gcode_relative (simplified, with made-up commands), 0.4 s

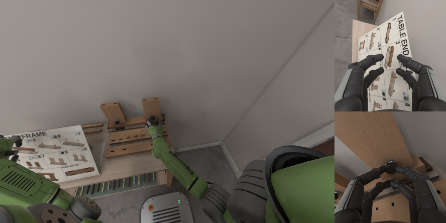R 582 11 927, 97 12 -23, -1 -86 -51, 18, tips 19 -16 146, 18 18 146, -18 6 142, -18 -5 142. L 375 551 1131, 45 54 -71, 88 -13 46, 29, tips 18 23 147, 18 -23 147, -18 -23 147, -18 22 146. Base. Camera 108 -12 1550, 65 -11 -75, -17 -98 0

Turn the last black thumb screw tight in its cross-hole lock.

T1 G91 G1 X0.2 Y6.0 Z10.3 A46.2 B0.0 C-0.7 S3.3
T1 M100 (thumb) -0.1 -2.1 1.1
T1 M100 (index) 0.0 2.0 1.0
T1 M100 (middle) 0.0 2.1 1.2
T1 M100 (ring) 0.0 -2.1 1.1
T2 G91 G1 X0.0 Y0.0 Z0.0 A0.0 B0.0 C0.0 S29.7
